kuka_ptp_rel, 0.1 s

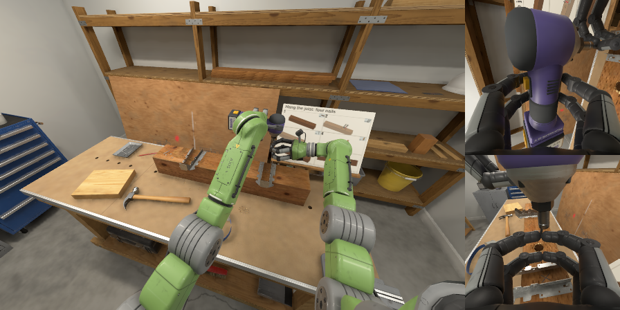R joints 25 26 61 16 110 -110 50, 697 -214 271, 45 85 -27, 88 -47 -2, 0, tips 18 -9 131, 18 6 130, -18 6 131, -18 -7 131. L joints -33 26 67 37 7 -75 32, 723 -154 390, 87 -31 -38, -36 13 -92, 45, tips 18 36 146, 18 -26 146, -18 -26 146, -18 31 145. Torso joints 742. Base. Camera 124 -7 701, 78 -4 -62, -5 -100 0

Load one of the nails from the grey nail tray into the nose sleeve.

R: GRIP(0.4)
R: SET_thumb({thumb_x 0.0, thumb_y -1.1, thumb_z 0.1})
R: SET_index({index_x 0.0, index_y 1.8, index_z -0.3})
R: SET_middle({middle_x 0.0, middle_y 1.0, middle_z 0.0})
R: SET_ring({ring_x 0.0, ring_y -1.1, ring_z 0.1})
L: GRIP(30.8)
